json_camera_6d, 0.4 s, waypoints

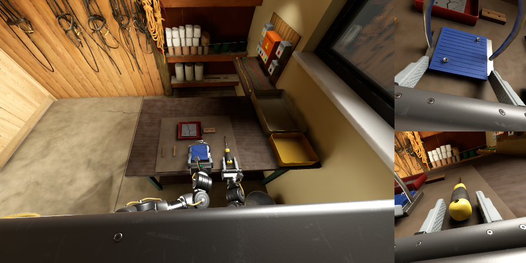R 195 171 844, -2 -79 61, 100 -2 2, 56. L 15 167 837, -4 -35 94, 100 -4 2, 110. Base. Head -2 55. Camera 818, 0 -57 -82
{"right": {"position": [0.195, 0.171, 0.844], "rotation": [0.005, -0.613, -0.790, 1.000, -0.015, 0.018], "gripper": 0.056}, "left": {"position": [0.015, 0.167, 0.837], "rotation": [-0.032, -0.935, -0.353, 0.999, -0.043, 0.023], "gripper": 0.110}, "base": [0.000, 0.000, 0.000], "head": [-0.043, 0.968]}

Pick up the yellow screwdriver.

{"right": {"position": [0.195, 0.171, 0.845], "rotation": [0.005, -0.613, -0.790, 1.000, -0.016, 0.018], "gripper": 0.016}, "left": {"position": [0.015, 0.167, 0.836], "rotation": [-0.032, -0.935, -0.353, 0.999, -0.043, 0.024], "gripper": 0.069}, "base": [0.000, 0.000, 0.000], "head": [-0.044, 0.967]}
